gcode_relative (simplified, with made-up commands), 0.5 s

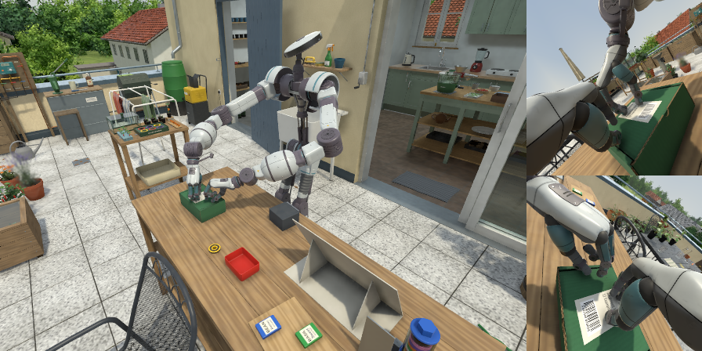R 866 48 101, -3 -3 -100, 71 71 -4, 31, tips 22 32 153, 30 83 154, 6 84 154. L 837 135 105, 41 -31 -86, -69 51 -51, 3, tips 21 -42 152, 24 -76 154, 9 -54 93. Base. Camera 1426 1261 934, -57 -66 -49, -75 66 -2

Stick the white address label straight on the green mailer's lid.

T1 G91 G1 X-0.1 Y0.6 Z20.5 A0.0 B0.0 C0.0 S36.0
T1 M100 (index) -0.1 1.1 0.5
T1 M100 (middle) 0.0 -1.9 -0.2
T2 G91 G1 X-0.2 Y0.2 Z29.8 A0.0 B0.0 C0.0 S38.8
T2 M100 (thumb) 0.4 -1.6 0.1
